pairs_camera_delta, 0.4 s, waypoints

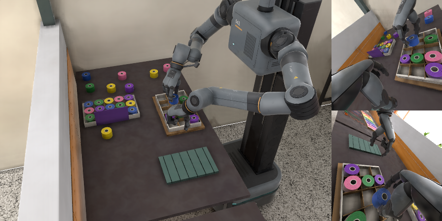R 34 -70 1479, 0 76 66, -53 56 -64, 28, tips 16 14 123, 26 72 125, 6 45 64, -13 42 57. L 53 62 1307, 2 77 64, 87 31 -39, 41, tips 17 -7 123, 27 -85 125, 6 -44 75, -13 -40 67. Base. Camera 997, -1 -76 -65

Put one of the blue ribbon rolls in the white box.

R: position x=+16 y=+16 z=-12 rotation rx=-0.2 ry=-0.9 rz=-1.2 grip=-15 thumb thumb_x=+2 thumb_y=+13 thumb_z=-2 index index_x=-1 index_y=-12 index_z=-3 middle middle_x=+0 middle_y=-1 middle_z=+1 ring ring_x=+0 ring_y=-1 ring_z=+0 | L: position x=+0 y=+0 z=+1 rotation rx=+0.2 ry=-0.5 rz=-0.3 grip=-1 thumb thumb_x=+0 thumb_y=+1 thumb_z=+0 index index_x=+0 index_y=+0 index_z=+0 middle middle_x=+0 middle_y=+0 middle_z=+0 ring ring_x=+0 ring_y=+0 ring_z=+0 | base forward=+0 left=+0 turn_left=+0.0
